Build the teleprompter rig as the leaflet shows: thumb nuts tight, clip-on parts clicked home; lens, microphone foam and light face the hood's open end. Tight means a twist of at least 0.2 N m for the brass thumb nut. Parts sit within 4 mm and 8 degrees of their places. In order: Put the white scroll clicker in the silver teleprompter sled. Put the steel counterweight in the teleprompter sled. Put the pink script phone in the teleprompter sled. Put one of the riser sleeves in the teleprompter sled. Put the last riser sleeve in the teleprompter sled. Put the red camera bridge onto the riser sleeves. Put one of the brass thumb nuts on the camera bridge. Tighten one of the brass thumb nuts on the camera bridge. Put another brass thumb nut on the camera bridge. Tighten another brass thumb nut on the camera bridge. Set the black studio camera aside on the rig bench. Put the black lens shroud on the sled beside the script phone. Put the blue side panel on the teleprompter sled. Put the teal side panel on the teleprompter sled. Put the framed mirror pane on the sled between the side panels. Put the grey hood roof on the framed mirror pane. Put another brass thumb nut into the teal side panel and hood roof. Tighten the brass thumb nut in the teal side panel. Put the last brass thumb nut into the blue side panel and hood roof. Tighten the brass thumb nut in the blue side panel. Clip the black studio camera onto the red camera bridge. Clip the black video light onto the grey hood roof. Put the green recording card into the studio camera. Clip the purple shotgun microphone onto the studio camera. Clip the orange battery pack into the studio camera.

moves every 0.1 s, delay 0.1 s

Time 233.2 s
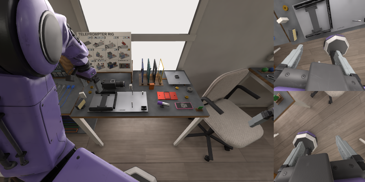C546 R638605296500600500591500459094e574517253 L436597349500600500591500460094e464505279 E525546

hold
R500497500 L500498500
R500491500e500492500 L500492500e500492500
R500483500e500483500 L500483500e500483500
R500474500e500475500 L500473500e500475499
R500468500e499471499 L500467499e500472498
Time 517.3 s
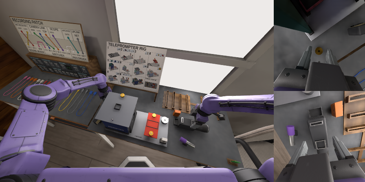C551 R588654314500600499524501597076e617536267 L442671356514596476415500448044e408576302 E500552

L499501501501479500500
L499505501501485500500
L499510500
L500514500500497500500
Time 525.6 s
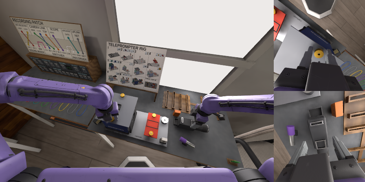C551 R588654314500600500524501597076e617536268 L465629304499600500403499478040e391541283 E500552

hold
L500500500500500500460
hold
hold
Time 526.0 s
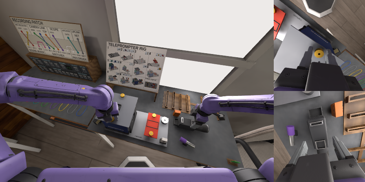C551 R588654314500600499524501597076e617536267 L465629304499600500403499478040e391540282 E500552

hold
hold
hold
L500500500500522500500e495510501
L500500500500545500500
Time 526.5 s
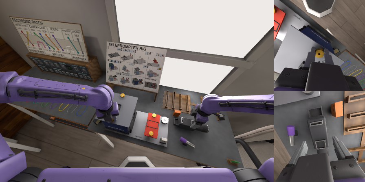C551 R588654314500600499524501597076e617536267 L465629304499600500402499478025e391540283 E500552

L500500500500564500500
L500500500499571500500
L500500500499573500500e492521503
L500500500499573500500
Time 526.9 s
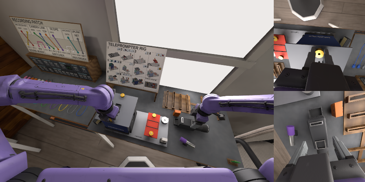C551 R588654314500600499524501597076e617536267 L465628304499600501410499544024e389545283 E500552

L500500499500573500500
L500500499500570500500
L500500499500551500500
Le498510501
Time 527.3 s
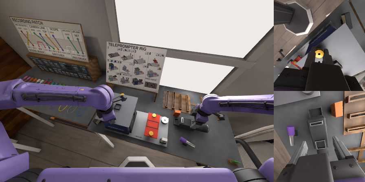C551 R588654314500600499524501597076e617536267 L465629304500600501469499595024e387551284 E500552

hold
L500500500499503500500
hold
hold
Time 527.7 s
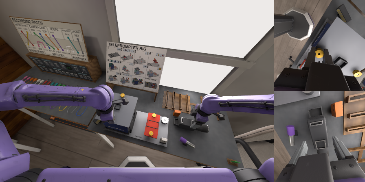C551 R588654314500600499524501597076e617536267 L465629304500600501484499599024e386554284 E500552

hold
L500500499500500500513
hold
hold
hold
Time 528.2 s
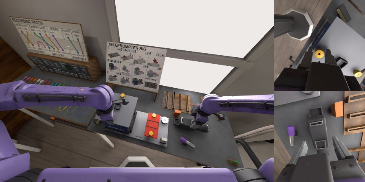C551 R588654314500600499524501597076e617536267 L465629304500600501484499599037e386554284 E500552

L500500500500487500500
L500500500500465500500
L500500500500444500500
L500500500500432500500e505485499
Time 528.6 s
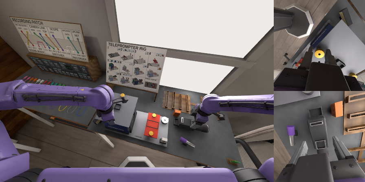C551 R588654314500600499524501597076e617536267 L465629304500600500465499594037e387553284 E500552

L500500500500427500500
L500500500500426500500
L499500500501426500500
L499499500501426500500e508478496
